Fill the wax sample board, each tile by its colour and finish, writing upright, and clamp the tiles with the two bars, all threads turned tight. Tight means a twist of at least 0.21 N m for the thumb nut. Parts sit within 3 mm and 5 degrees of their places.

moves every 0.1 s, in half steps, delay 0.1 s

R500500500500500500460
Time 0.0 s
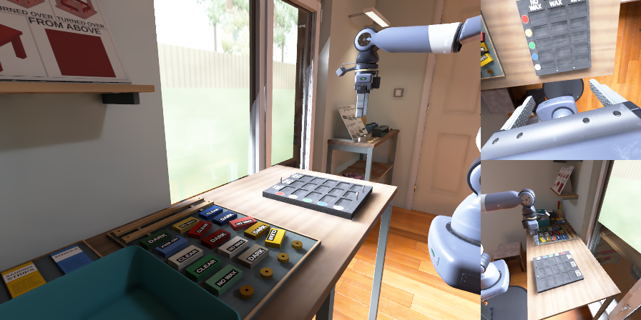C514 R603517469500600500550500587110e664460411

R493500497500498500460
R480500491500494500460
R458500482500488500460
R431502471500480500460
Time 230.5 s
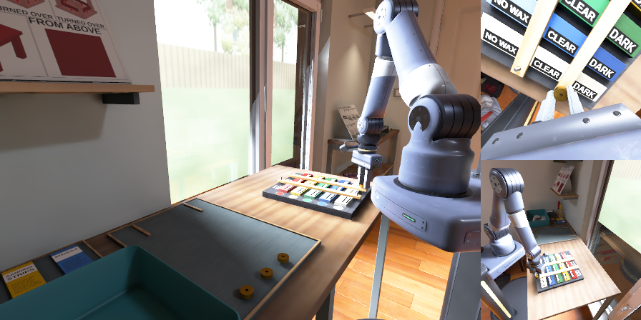C514 R617585480500600500494500600025e619444462

R500500500500616500500
R500500500500616500500
R500500500500618500500
R500500500500616500500
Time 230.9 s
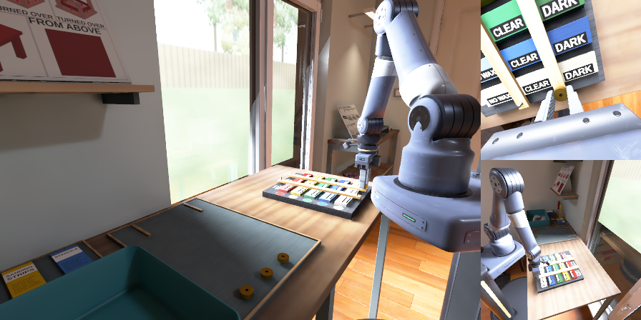C514 R617585480500600500572500569025e619444462

R499500498500618500500
R499500498500616500500
R499500498500616500500
R499500498500616500500
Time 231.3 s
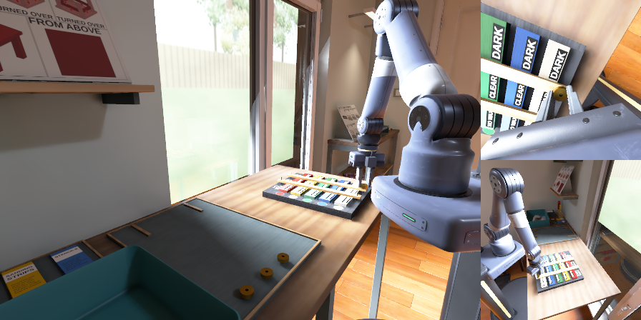C514 R617585480500600500599500488025e619444462

R499500498500616500500
R499500498500616500500
R499500498500616500500
R499500498500616500500
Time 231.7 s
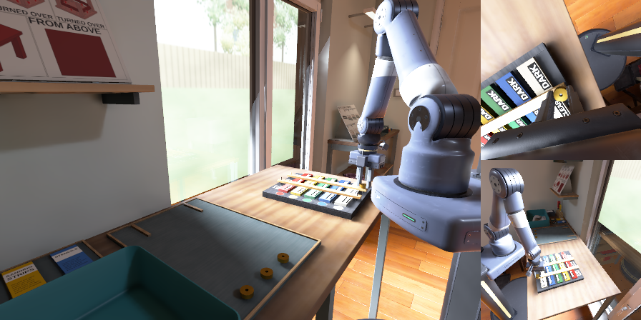C514 R617585480500600500554500416025e619444462

R499500498500616500500
R499500498500618500500
R499500498500618500500
R500500500500616500500
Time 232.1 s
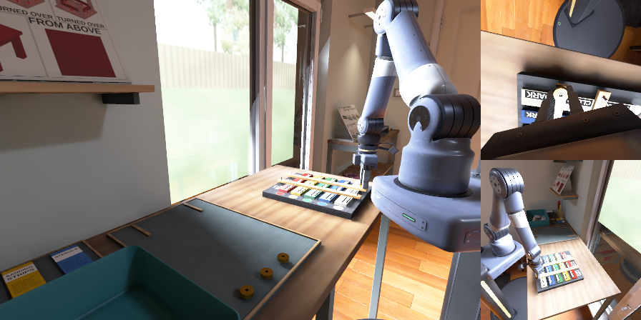C514 R617585480500600500470500405025e619444462

R498500501500614500500
R498500501500590500500
R498500501500566500510
R500500500500536500508
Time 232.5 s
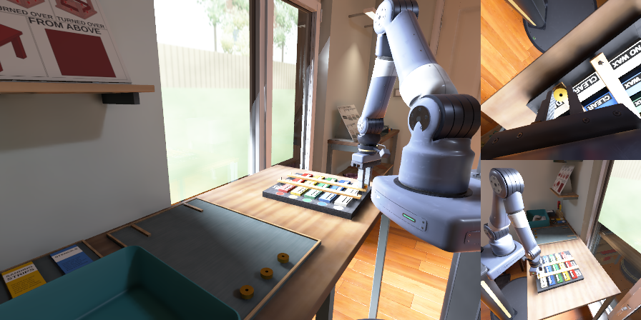C514 R617585480500600500411500455025e619444463

R499500498500512500500
hold
hold
hold
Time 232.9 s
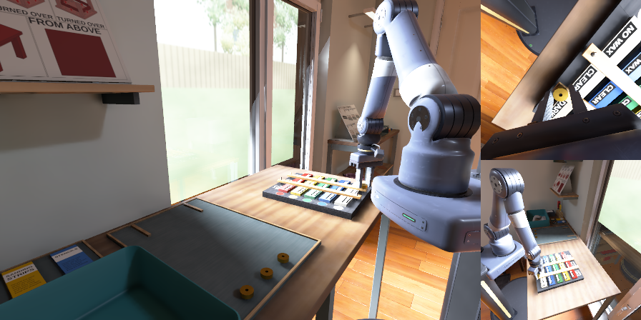C514 R617585480500600500404500471033e619444463

R500498500500450500500
R500498500500402500500
R499500498500386500500
R499500498500384500500
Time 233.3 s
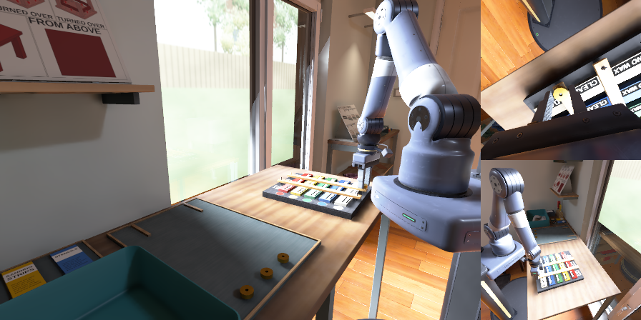C514 R617585480500600500428500431033e619444462

R499500498500382500500
R500500500500382500500
R500500500500384500500
R500498500500386500500
